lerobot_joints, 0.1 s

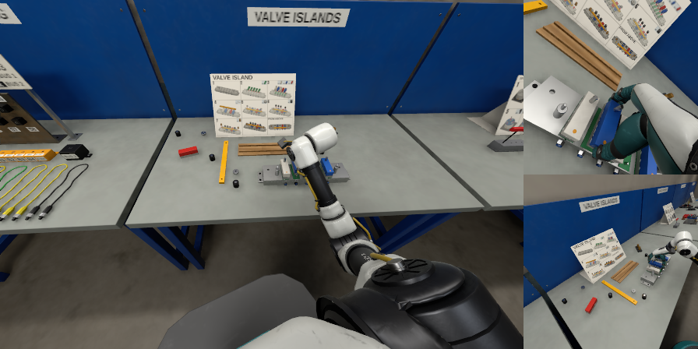R joints 20 27 115 14 -97 25, 493 -369 81, -1 0 -100, 94 -33 -1, 79, tips 15 1 125, 23 95 126, 6 95 126, -10 43 56, -22 42 51. Torso joints 332. Base. Head -23 46. Camera 88 -36 571, 61 -27 -74, -39 -92 2
{"j1.pos": 20.5, "j2.pos": 26.6, "j3.pos": 114.8, "j4.pos": 13.9, "j5.pos": -97.1, "j6.pos": 25.0, "grip.pos": 82, "thumb_x.pos": 15.3, "thumb_y.pos": 1.5, "thumb_z.pos": 125.5, "index_x.pos": 23.1, "index_y.pos": 95.2, "index_z.pos": 126.1, "middle_x.pos": 6.3, "middle_y.pos": 95.1, "middle_z.pos": 125.5, "ring_x.pos": -10.0, "ring_y.pos": 42.8, "ring_z.pos": 55.7, "little_x.pos": -21.8, "little_y.pos": 41.6, "little_z.pos": 51.1, "t1.pos": 332.3, "forward.pos": 0.0, "left.pos": 0.0, "turn_left.pos": 0.0, "pan.pos": -23.0, "tilt.pos": 45.5}

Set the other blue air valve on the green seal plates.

{"j1.pos": 19.8, "j2.pos": 26.4, "j3.pos": 114.7, "j4.pos": 13.6, "j5.pos": -96.4, "j6.pos": 25.0, "grip.pos": 67, "thumb_x.pos": 16.0, "thumb_y.pos": 26.9, "thumb_z.pos": 124.9, "index_x.pos": 22.5, "index_y.pos": 82.0, "index_z.pos": 127.3, "middle_x.pos": 6.0, "middle_y.pos": 83.4, "middle_z.pos": 124.7, "ring_x.pos": -10.2, "ring_y.pos": 42.8, "ring_z.pos": 55.5, "little_x.pos": -21.1, "little_y.pos": 40.7, "little_z.pos": 51.8, "t1.pos": 332.3, "forward.pos": 0.0, "left.pos": -0.1, "turn_left.pos": 0.0, "pan.pos": -23.0, "tilt.pos": 45.5}
